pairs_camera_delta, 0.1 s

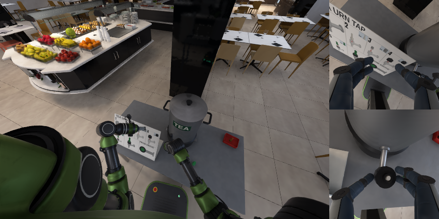R 77 285 830, 36 33 87, 93 -7 -35, 46, tips 0 -31 144, 12 32 147, -12 31 147. L -174 137 725, 15 24 96, 98 -15 -12, 47, tips 0 33 145, 12 -32 147, -12 -32 147. Base. Camera 991, 0 -63 -78

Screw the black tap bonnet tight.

R: position x=+1 y=+1 z=-1 rotation rx=-0.1 ry=-21.3 rz=-26.5 grip=+2 thumb thumb_x=+0 thumb_y=-1 thumb_z=+1 index index_x=+0 index_y=+0 index_z=+0 middle middle_x=+0 middle_y=+0 middle_z=+0 | L: position x=+0 y=+0 z=+0 rotation rx=+0.0 ry=-0.1 rz=+0.0 grip=+1 thumb thumb_x=+0 thumb_y=+0 thumb_z=+1 index index_x=+0 index_y=+0 index_z=+0 middle middle_x=+0 middle_y=+0 middle_z=+0 | base forward=+0 left=+0 turn_left=+0.0
